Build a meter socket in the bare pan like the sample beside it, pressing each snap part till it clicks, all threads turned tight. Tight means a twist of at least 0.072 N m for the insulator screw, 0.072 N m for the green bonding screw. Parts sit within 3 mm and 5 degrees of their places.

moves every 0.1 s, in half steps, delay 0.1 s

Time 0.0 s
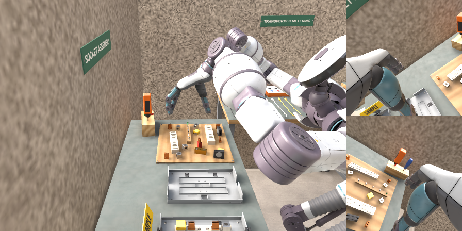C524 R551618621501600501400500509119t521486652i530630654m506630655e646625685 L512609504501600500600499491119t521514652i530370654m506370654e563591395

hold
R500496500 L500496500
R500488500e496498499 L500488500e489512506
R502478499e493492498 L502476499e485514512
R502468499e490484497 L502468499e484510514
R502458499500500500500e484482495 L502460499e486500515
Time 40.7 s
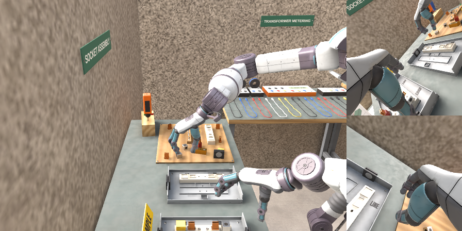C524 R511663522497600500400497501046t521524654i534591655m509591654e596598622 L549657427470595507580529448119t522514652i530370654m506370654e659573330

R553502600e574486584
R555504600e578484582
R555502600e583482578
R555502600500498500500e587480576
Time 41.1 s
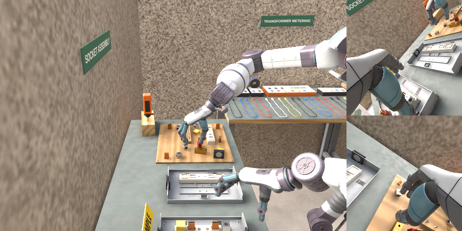C524 R522663542497600500400497501046t521524654i534591655m509591654e611595640 L549657427469595507580529448119t521514652i530370654m506370654e659573330

R555502600e590480571
R553502600e593478566
R553500600e594474560
R553500602
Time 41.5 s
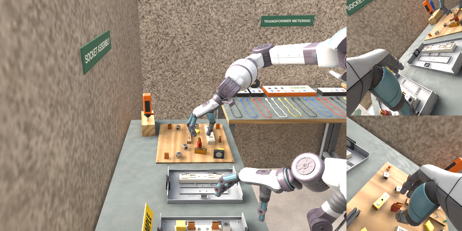C524 R533663562496600500400496500046t521524654i534591655m509591654e629591654 L549657427469595507580529448119t521514652i530370654m506370654e659573330

R555502600
R550502597502498500500
R542520576
R528534554
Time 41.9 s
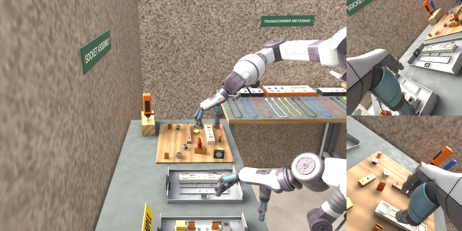C524 R545663584496600501400496499046t521524654i534591655m509591654e653585666 L549657427469595507580529448119t521514652i530370654m506370654e659573330

R515532528
R506520513
hold
R500502502
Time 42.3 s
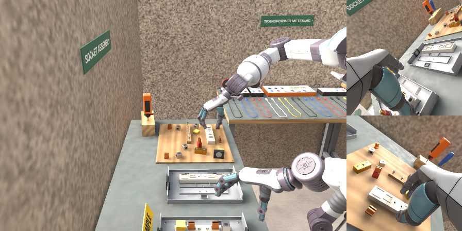C524 R548669589497600501400497499046t521524654i534591655m509591654e656586667 L549657427470595507580529448119t521514652i530370654m506370654e659573330

R500500502
hold
hold
hold
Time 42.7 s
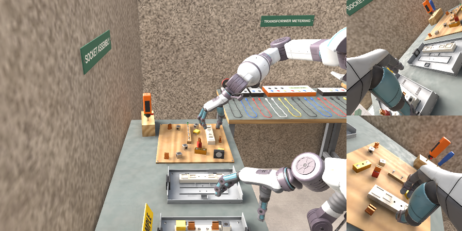C524 R548669589497600501400497499046t521524654i534591655m509591654e656586667 L549657427470595507580529448119t521514652i530370654m506370654e659573330

R493516495
R488530492e481508493
R490538492
R495532495
R500530498
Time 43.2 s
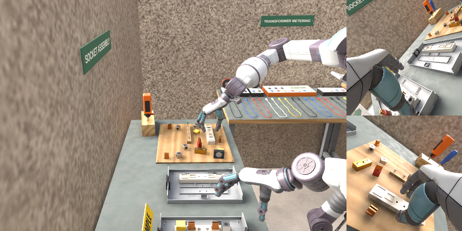C524 R546674588497600501400497499046t521524654i534591655m509591654e653588666 L549657427470595507580529448119t521514652i530370654m506370654e659573330

R500524502
R500516502
R500508500
hold
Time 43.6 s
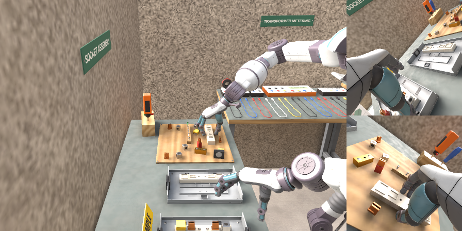C524 R546678588497600501400497499046t521524654i534591655m509591654e653589665 L549657427470595507580529448119t521514652i530370654m506370654e659573330

hold
hold
Rt500506500i500496500m500497500
Rt500508500i500495500m500495500
Ri500495500
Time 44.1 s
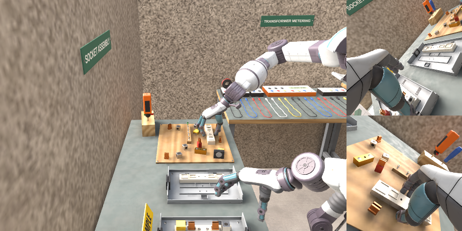C524 R546679588497600501400497499045t521525654i534590655m509591654e653590665 L549657427470595507580529448119t521514652i530370654m506370654e659573330

Rt500506500i500495500m500495500
Rt500501500i500495500m500495500
Ri500499500m500495500
Rt500506498i499497499m500499499
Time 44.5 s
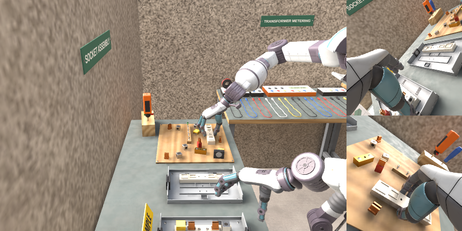C524 R546679588497600501400497499033t521531654i534585655m509585655e653590665 L549657427470595507580529448119t521514652i530370654m506370654e659573330

Rt501516496i499494498m500496498
Rt502524493i499490497m499492496
Rt502524493i499489497m499490496
R500488500498498500500
R500466498498494500500
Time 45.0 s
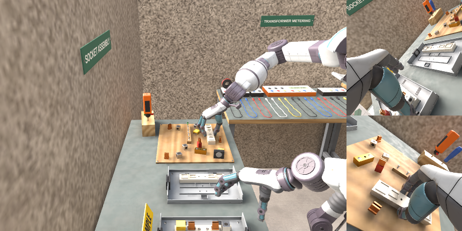C524 R546679588497600501400497499030t521533653i534584654m509584654e653590665 L549657427470595507580529448119t521514652i530370654m506370654e659573330

R496440487500484500500i499489497m500490497
R494420465500474500500
R491422439500466500500e475472496
R487440415500462500500e453482486
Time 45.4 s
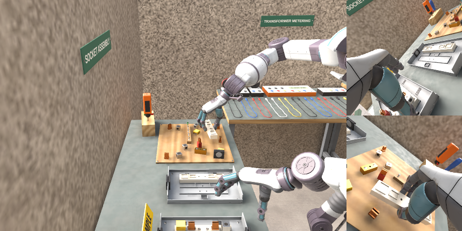C524 R545665582496600500401496483030t521533653i534584654m509584654e652585666 L549657427469595507580529448119t521514652i530370654m506370654e659573330

R482464398500460500500e435494477
R480482390500460498500e425504469
R480492390500460498500e420506464
R482498389500460500500e420508460
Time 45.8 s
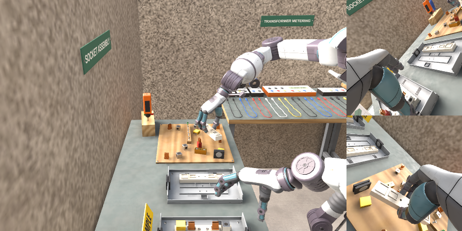C524 R542661564497600499408497460030t521534653i534584654m509585654e642584662 L549657427470595507580529448119t522514652i530370654m506370654e659573330

R482498389498460500500e419506456
R484496387498460500500e418504450
R482496389500460500500t502518495i499492498m499488495e417502444
R482498389500460500500m499486494e418502440
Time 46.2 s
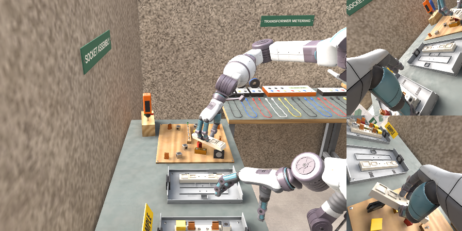C524 R538660539498600498425497434023t521539652i534581654m509584655e621586650 L549657427470595506580529448119t521514652i530370654m506370654e659573330

R482500389498462500500e419502435
R480498390498462500500e420504431
R482496389498462500500e419502425
R482496389500460500500e422502419
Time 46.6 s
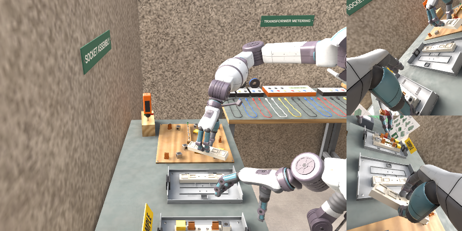C524 R535661520498600498443497418023t521539652i533580654m509584655e609586640 L549657427470595506580529448119t522514652i530370654m506370654e659573330

R482496389500460500500e426506414
R482496387498460500500e431510409
R484504389498462500500e436520404
R482510391500462500500e441526399
